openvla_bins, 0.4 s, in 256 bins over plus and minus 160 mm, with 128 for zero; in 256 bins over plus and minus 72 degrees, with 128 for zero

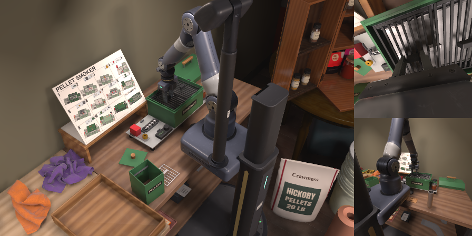R -46 -107 1808, 1 74 67, 61 -54 58, 39. Base. Camera 1278, -1 -75 -66

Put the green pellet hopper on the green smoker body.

126 114 102 127 129 129 182 128 128 128
